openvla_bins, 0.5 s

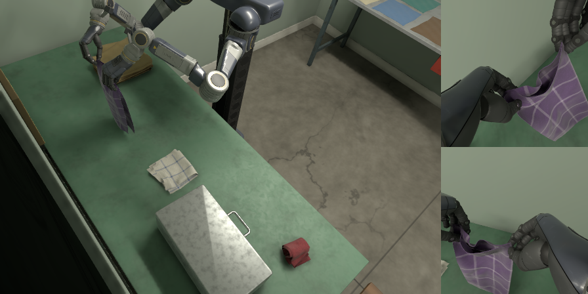R -501 -350 1296, 24 89 38, -75 42 -52, 0, tips 16 47 121, 22 60 125, 4 53 123, -13 52 122, -27 54 110. L -420 -250 1255, -20 59 79, 88 -25 41, 0, tips 18 -47 122, 23 -60 126, 4 -53 124, -12 -52 122, -28 -53 109. Base. Camera 2041, 10 -59 -80

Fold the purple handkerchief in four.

116 133 128 120 115 128 0 128 128 128 128 128 128 128 128 128 128 128 128 128 128 128 122 142 130 122 119 128 0 128 128 128 128 128 128 128 128 128 128 128 128 128 128 128 128 128 128
